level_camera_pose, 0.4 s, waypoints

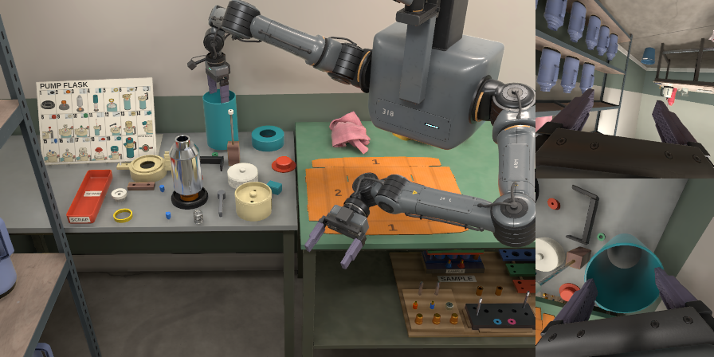R -202 926 1878, 0 100 0, -48 0 88, 92. L 120 952 1049, -57 39 -73, 79 0 -62, 94. Base. Camera 1876, -2 57 82, 100 3 0
R450732719500600500452500588092 L530738512443539427579500438094 B500500500

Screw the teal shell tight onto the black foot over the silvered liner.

R441712712500600500452500588094
